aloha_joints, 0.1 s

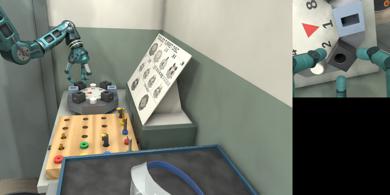R joints -59 18 93 -41 -107 -102, 339 306 972, -1 1 -100, -84 54 1, 56, tips 0 -36 152, 32 18 153, -32 18 153. Torso joints 822. Base. Camera 636 -767 1387, 3 91 -42, 100 0 6
[-1.038, 0.317, 1.618, -0.722, -1.872, -1.774, 0.38, 0.000, -0.036, 0.152, 0.032, 0.018, 0.153, -0.032, 0.018, 0.153, 0.822, 0.000, 0.000, 0.000]

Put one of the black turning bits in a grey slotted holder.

[-0.977, 0.344, 1.630, -0.723, -1.875, -1.832, 0.33, 0.000, -0.031, 0.152, 0.027, 0.015, 0.153, -0.027, 0.015, 0.153, 0.822, 0.000, 0.000, 0.000]
